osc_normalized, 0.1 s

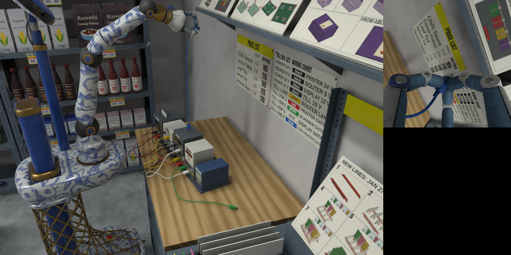R 597 -104 1550, 91 8 -41, 28 -84 46, 9, tips 0 -15 133, 8 4 131, -11 7 133. Base. Camera -46 -1382 1790, 38 80 -46, 90 -44 -2

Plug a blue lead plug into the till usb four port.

[0.000, 0.000, 0.000, 0.000, 0.000, 0.000, 1.00, 0.000, 0.000, 0.000, 0.000, 0.000, 0.000, 0.000, 0.000, 0.000, -0.044, -0.121, 0.000]
